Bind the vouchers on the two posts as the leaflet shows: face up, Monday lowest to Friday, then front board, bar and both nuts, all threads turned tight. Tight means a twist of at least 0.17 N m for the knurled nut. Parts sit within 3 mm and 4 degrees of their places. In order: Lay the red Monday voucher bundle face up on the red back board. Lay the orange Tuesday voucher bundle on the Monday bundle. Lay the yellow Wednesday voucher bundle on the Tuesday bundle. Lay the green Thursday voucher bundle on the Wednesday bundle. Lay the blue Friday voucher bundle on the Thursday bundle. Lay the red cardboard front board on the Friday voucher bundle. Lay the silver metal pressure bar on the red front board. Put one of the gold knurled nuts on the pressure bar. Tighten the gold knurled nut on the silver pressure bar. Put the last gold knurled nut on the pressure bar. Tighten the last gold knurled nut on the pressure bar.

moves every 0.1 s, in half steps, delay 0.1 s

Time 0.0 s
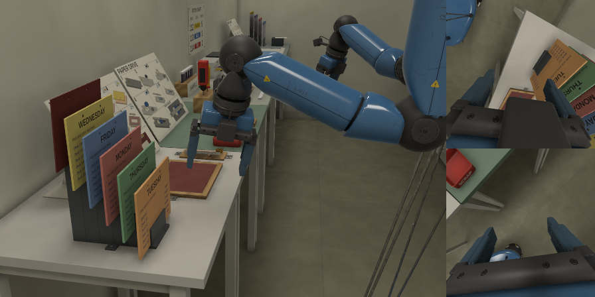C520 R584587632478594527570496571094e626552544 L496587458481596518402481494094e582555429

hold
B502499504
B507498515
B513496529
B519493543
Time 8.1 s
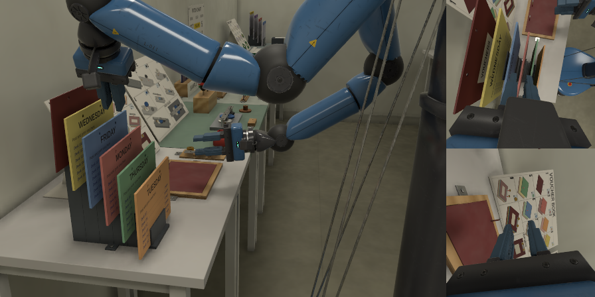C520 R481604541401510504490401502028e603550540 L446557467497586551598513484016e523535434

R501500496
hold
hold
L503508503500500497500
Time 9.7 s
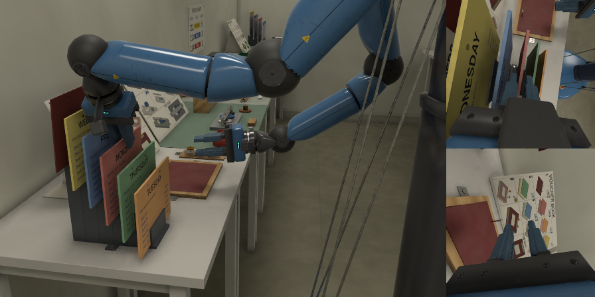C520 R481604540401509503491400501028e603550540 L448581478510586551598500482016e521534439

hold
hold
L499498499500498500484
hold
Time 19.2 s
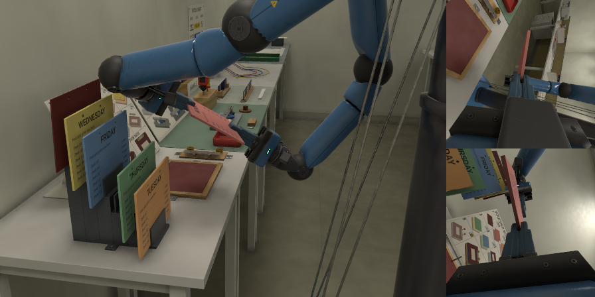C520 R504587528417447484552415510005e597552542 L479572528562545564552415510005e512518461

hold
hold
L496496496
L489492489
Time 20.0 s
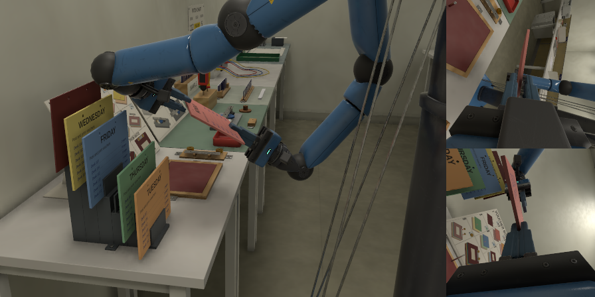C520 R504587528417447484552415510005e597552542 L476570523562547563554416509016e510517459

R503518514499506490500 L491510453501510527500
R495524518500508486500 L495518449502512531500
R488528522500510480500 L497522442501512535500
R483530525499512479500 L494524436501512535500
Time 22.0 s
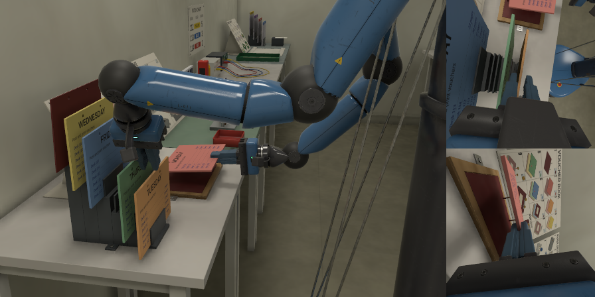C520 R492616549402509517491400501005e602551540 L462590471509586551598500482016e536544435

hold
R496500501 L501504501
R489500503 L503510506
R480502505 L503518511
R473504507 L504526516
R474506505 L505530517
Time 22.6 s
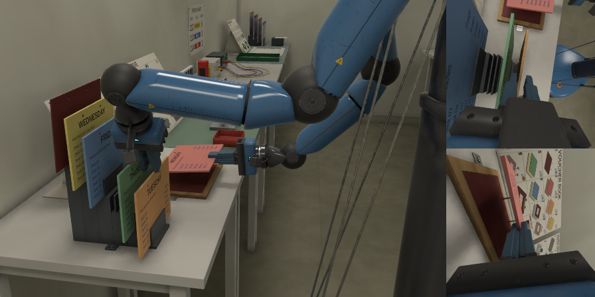C520 R489616550402509517491400501005e600551539 L462593472509586551598500482016e537544435

R479510504 L504528516
R489516503 L503520511
R496520501499500499500 L503512509500498500484
R500524500497500491500
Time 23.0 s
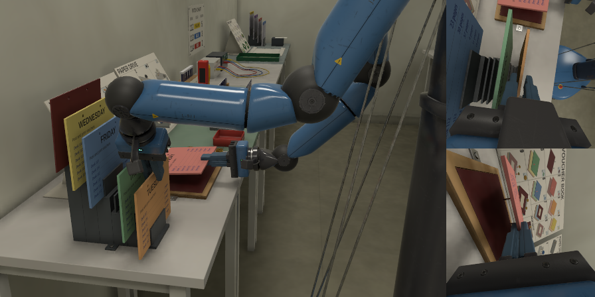C520 R485619551402509517491400501005e594553539 L463598475510586551598500482016e537544436

R500524500497500489500 L501500501
R500520500499500493500
R499514499500500494500
R499506499
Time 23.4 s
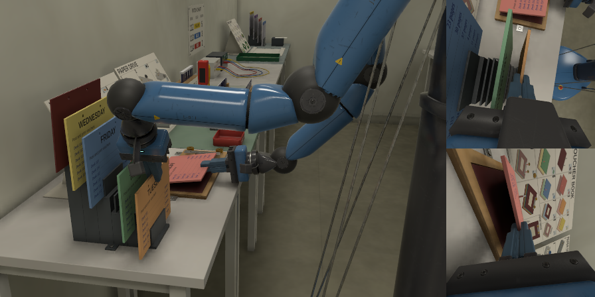C520 R485624551403515517485401503005e592553539 L463599476509586551598500483005e537545437

hold
R501500501
hold
hold
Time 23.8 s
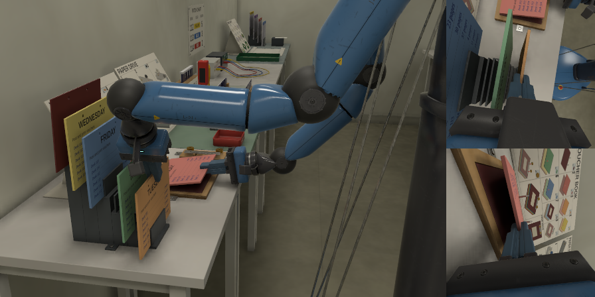C520 R484625551403517517483401503005e592553539 L463599476509586551598500483004e537545437

R501498499500500500524
hold
hold
hold
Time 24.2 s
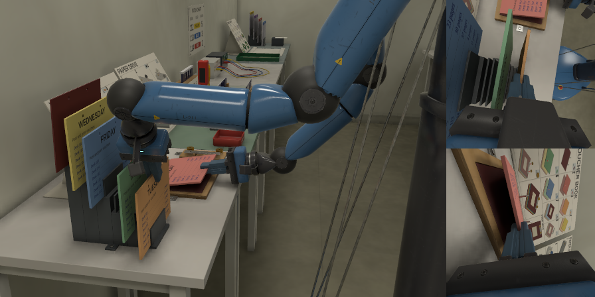C520 R484625550403517517483401503005e592553539 L463599476509586551598500483004e537545437

hold
hold
L500498500
R506500500 L500486500
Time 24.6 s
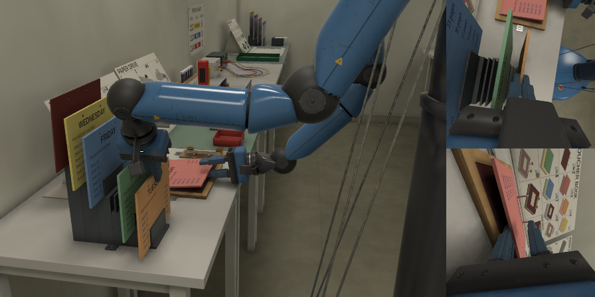C520 R485625550403517517483401503029e592553539 L463599476509586551598500483004e537545437

R514500497 L501472501
R526498495499500501500 L503454506500500497500
R534494492500498503500 L507442513500500492500
R538486488500496508500 L515446527500496483500
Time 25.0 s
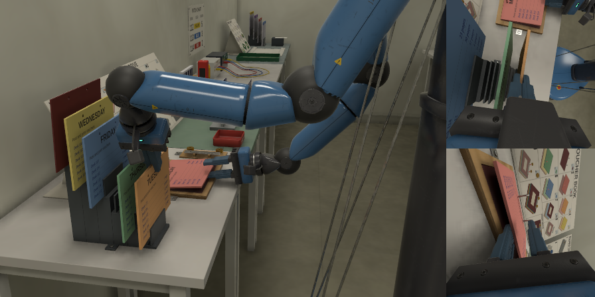C520 R488625550403517517484401503029e594553539 L463592477510586551598499483004e537545437

R537478484500494514500 L523460541500492472500
R533470479500490520500 L523472556501490466500
R529462475500488525500 L523480564501490463500
R526458472500488528500 L524484568501490463500
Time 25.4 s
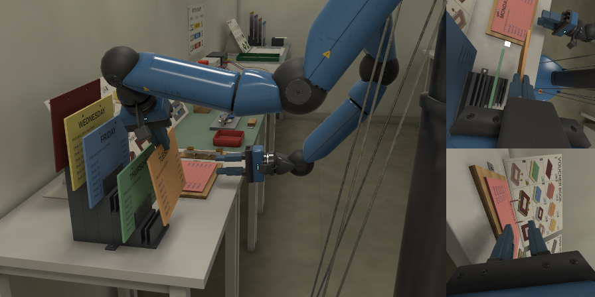C520 R496619546401505511495400503029e600551540 L468584487525582552597478488004e533542440

R526454472501486530500 L523486570501488463500
R526454472501486530500 L524486571501488463500
R527454471500486531500 L523486572501488463500
R529454469500486531500 L522486571499488465500
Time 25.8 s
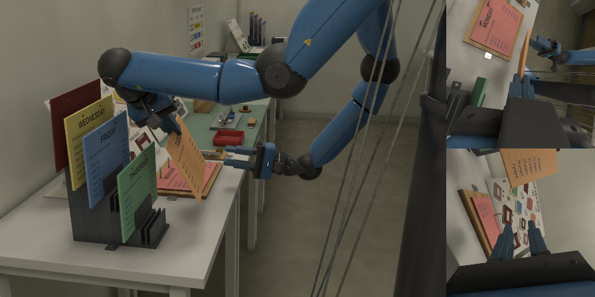C520 R502610540401483501517401503029e601551540 L473581502542572555587451496004e526536447

R529454472500486531500 L520484570499488465500
R529456472500486531500 L519480565499486465500
R529456472501486530500 L516478560499486465500
R522456473501488527500 L513476551501488466500
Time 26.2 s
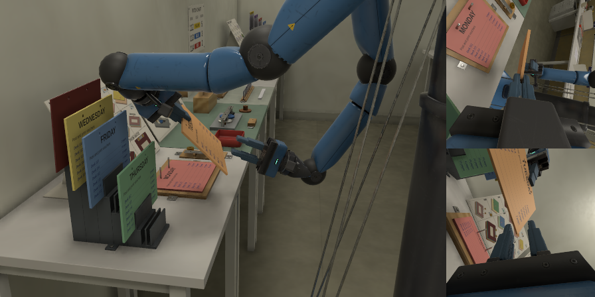C520 R508600534408461492538408507029e599552541 L478578517555559559571429505004e520529454

R514460478500490523500 L512474544500490469500
R499464482500492517500 L508478531499494476500
R483468486500494511500 L505484520499496484500
R473472490 L501492510
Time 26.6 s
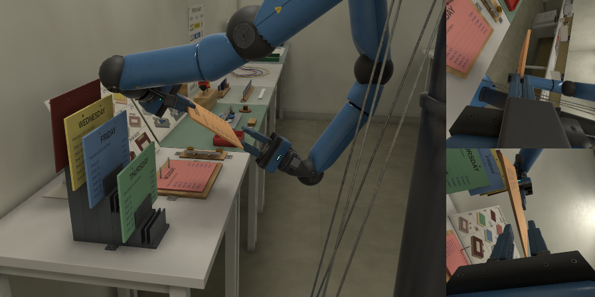C520 R510592529416448486551415510029e597552542 L480573526562547563554416509004e514521459

R470478492501500501472
R477484494
R486490497 L501498499501500499500
R494494500
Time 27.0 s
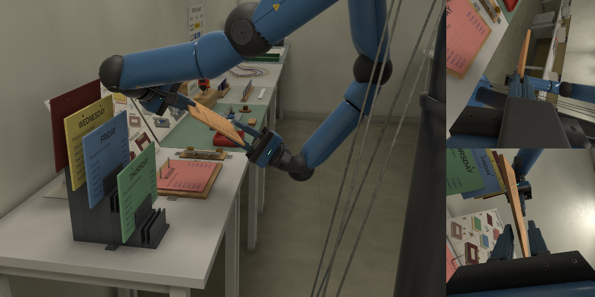C520 R504587528417447485552415510027e597552542 L480572527562546563553416509004e513520460

hold
hold
R501500499 L500500500499500501512
hold
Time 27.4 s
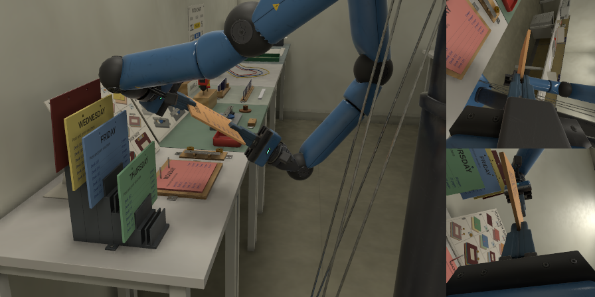C520 R504587528417447485552415510005e597552542 L480572527563545563552415509004e513520460

hold
hold
hold
hold
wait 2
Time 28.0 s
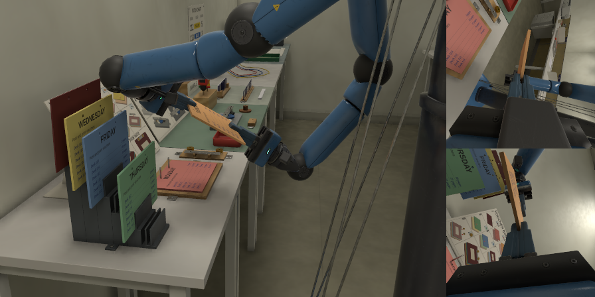C520 R504587528417447485552415510005e597552542 L480572527562546563552415510008e513520460

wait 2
L500498497
L494494491
L486490486
R503500500 L476484476501502504500
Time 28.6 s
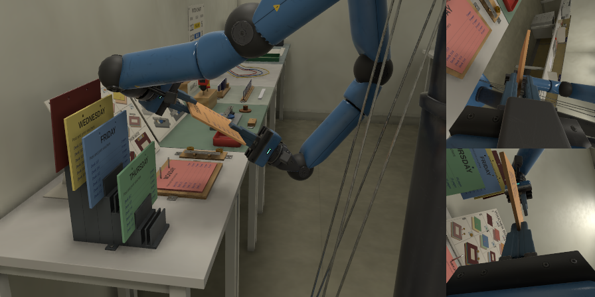C520 R504587528417447485552415510005e597552542 L479572526562546563553415510016e513520459

R506504503 L469482466501502510500
R506510506500502497500 L468484461501504518500
R504516510499504493500 L469486463501506527500
R498522516499506487500 L469484463502506531500
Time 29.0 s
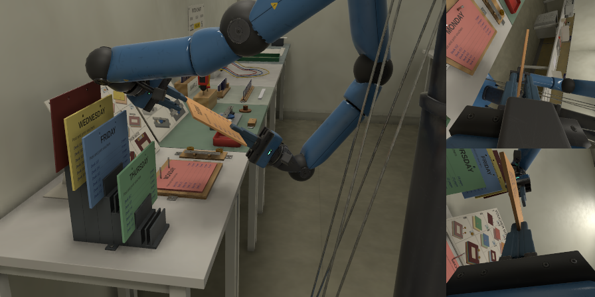C520 R504588528416448485551415509005e597552542 L473569519560550563559420508016e511520456

R490528521500510483500 L468484461502508534500
R484530524500512480500 L460480456502508537500
R481532527500512477500 L451474450502508537500
R481534527499512476500 L447470445502510537500
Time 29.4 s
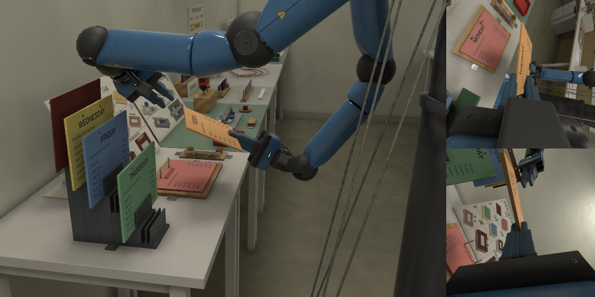C520 R503594532409459491541409506005e599551542 L465565511548563561578438503016e514524452

R481534527499514476500 L442466440501510535500
R483532525500512477500 L439466437501510535500
R483532525500512477500 L436466434499512537500
R483532528500512477500 L433468431498512535500
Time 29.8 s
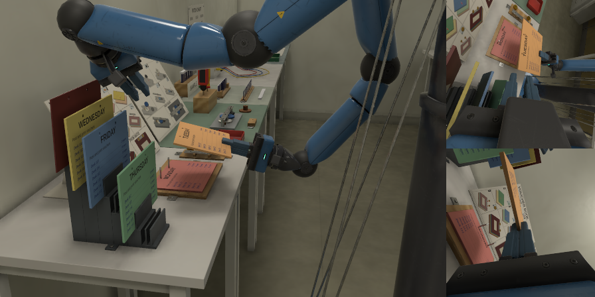C520 R498602538403476500524403503005e602551541 L453558497533574558592461496016e511523446

R483532528500512477500 L432470430497512534500
R484534527500514477500 L439478431495512532500
R484532524500512477500 L446484438494512531500
R486530522499510479500 L458496457494510525500
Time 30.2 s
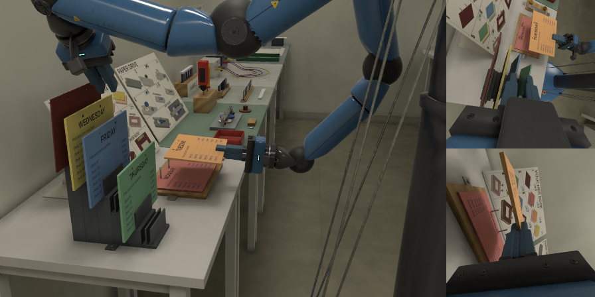C520 R494609544401493510507400502005e602551540 L438552482518582554598486488016e506518441

R488526522499510482500 L471508475495508518500
R491518517500508486500 L486516491497504511500
R494510511500506492500 L496514501
R497504506 L501508504
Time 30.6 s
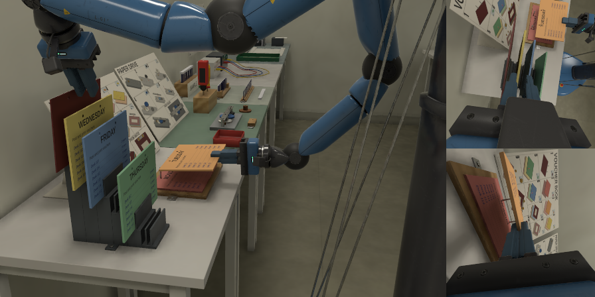C520 R492615549402508516493400502005e602551540 L431553476509586551598500482016e505516439

hold
hold
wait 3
L501500501
hold
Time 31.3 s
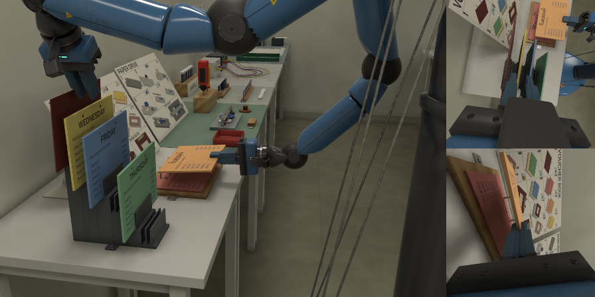C520 R491616549402509518491400502005e602551540 L431554476509586551598501482016e505516439

hold
hold
R496498501 L501504501
R489498503 L500510506
R480500505501500501500 L503520511
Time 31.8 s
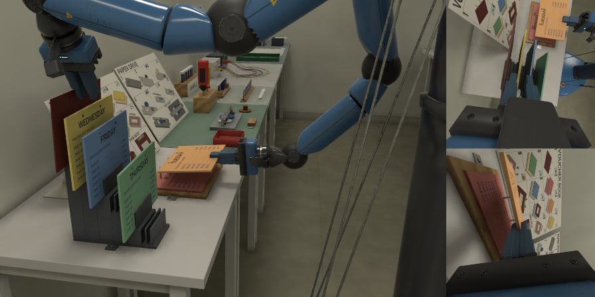C520 R491616549402509518491400502005e602551540 L432554476509586551598501482016e505517439

R476504507 L503526514
R477506505 L503530517
R482508504 L503528517
R490514504500500497500 L503522514
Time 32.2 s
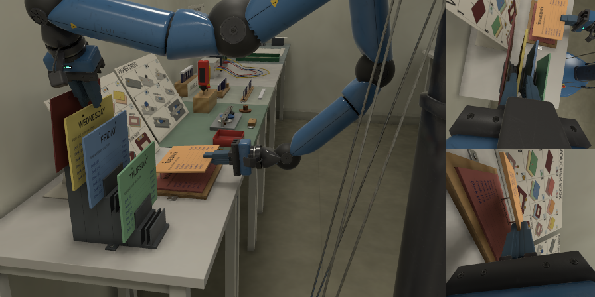C520 R486617551402509518492400501005e597552539 L432560479509586551598500482016e506517440

R496518501 L503512509500500500484
R500522500500500494500 L503506503
R500522500499500490500
R500518500497500491500
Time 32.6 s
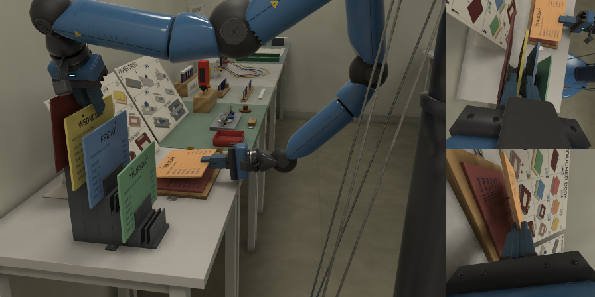C520 R485621551402511518489401502005e593553539 L432563482509586551598500482014e506518441

R500512500499500493500
R500506500
hold
hold
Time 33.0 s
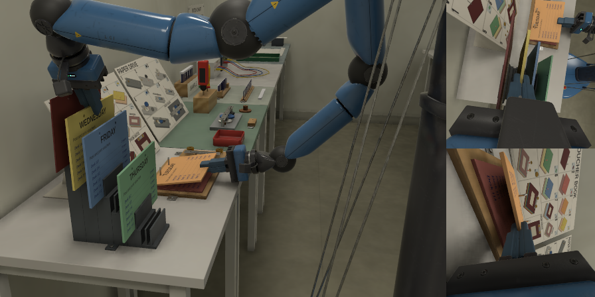C520 R484624551403517518483401503005e593553539 L432563482509586551598501482005e506518441

hold
hold
hold
L501496499
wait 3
R500498500500500500524
hold
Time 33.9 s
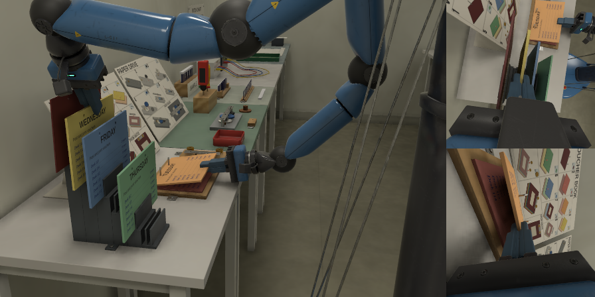C520 R484624551403517518483401503005e593553539 L432563481509586551598501482005e506518441

hold
hold
hold
hold
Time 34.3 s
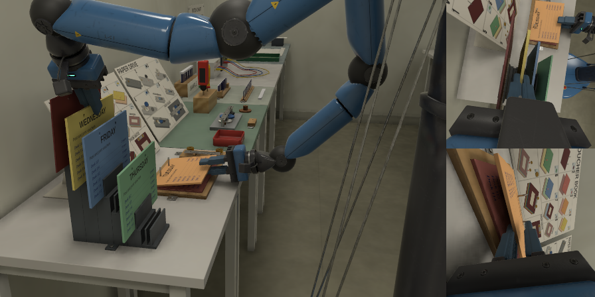C520 R484624551403517518483402503026e593553539 L432563481509586551598501482005e506518441

R504498499 L503492500
R511498497 L503482500
R521498496 L503464503
R531498495499498501500 L503442509500500497500
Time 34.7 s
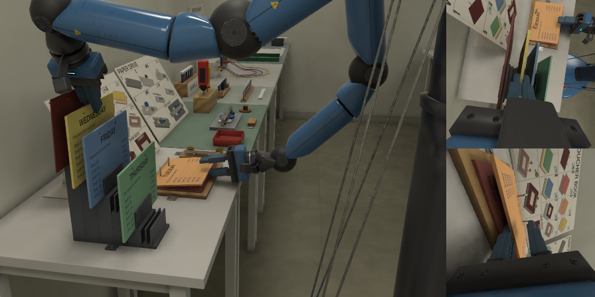C520 R485624551403517518483402502029e594553539 L432562481509586551598501482005e507518441

R537492489500496506500 L504424521501500496500
R538484485500496511500 L506414538503502494500
R537474481500492517500 L508414554503500492500
R530464476500490523500 L505414565503496489500
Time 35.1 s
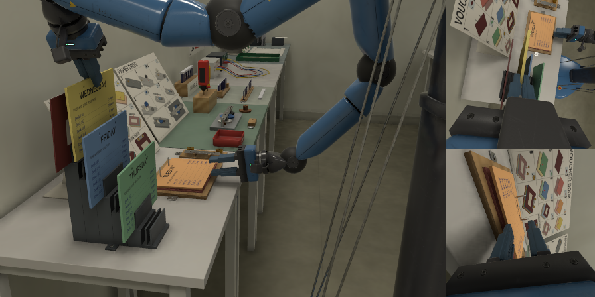C520 R492622549402513515487401503029e599552539 L433547486511585551598498482005e504514444

R527460474500488528500 L506422569503492483500
R526458472500486531500 L510438565505488479500
R527456471501486530500 L520470558503486475500
R526456469501486530500 L532504550500488469500
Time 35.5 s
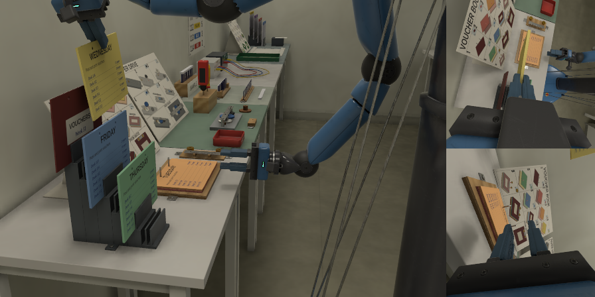C520 R499614543400494507506400503029e601551539 L435530501518582554598486487005e499503451

R529456469500486531500 L546534542502490465500
R529456469500484531500 L557560533501492463500
R529456472500484528500 L567574529501494463500
R529456472500486528500 L573576527499494462500
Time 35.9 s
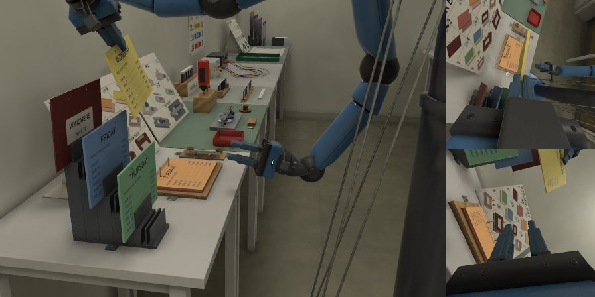C520 R505604537404472496528404505029e600551540 L444537510534575557592462495005e500503455

R527458474500488528500 L576574527498494463500
R520458475500488528500 L576570529498492463500
R507462479501490521500 L574568534499490465500
R490466481500494514500 L573568538499488465500
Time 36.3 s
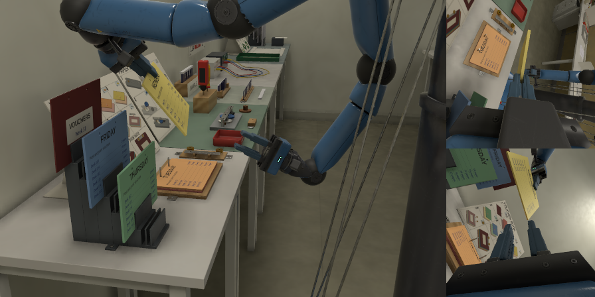C520 R511595531413453487547412509029e598552541 L460553517551563558578437500005e506513457

R479470487500498508500 L569564536498488466500
R470474490 L562556532496488467500
R472480494500500500472 L549544525498490475500
R482486495 L532530513497494483500
